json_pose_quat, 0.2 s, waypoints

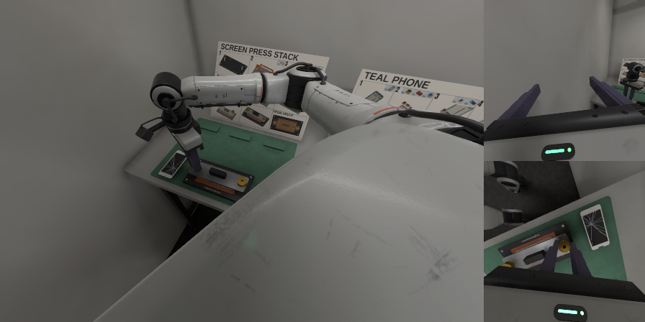R 479 -162 52, 0 0 -100, 100 -9 0, 29. L 361 384 427, 91 -41 -11, -41 -91 0, 128. Base. Head -42 52. Camera 125 -51 506, 45 -41 -79, -68 -74 0
{"right": {"position": [0.479, -0.162, 0.052], "rotation": [0.001, 0.737, 0.676, 0.000], "gripper": 0.029}, "left": {"position": [0.361, 0.384, 0.427], "rotation": [0.139, 0.729, -0.157, 0.652], "gripper": 0.128}, "base": [0.000, 0.000, 0.000], "head": [-0.741, 0.914]}

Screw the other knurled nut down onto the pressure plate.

{"right": {"position": [0.480, -0.162, 0.052], "rotation": [-0.001, 0.956, 0.293, 0.002], "gripper": 0.023}, "left": {"position": [0.361, 0.385, 0.427]}, "head": [-0.725, 0.911]}
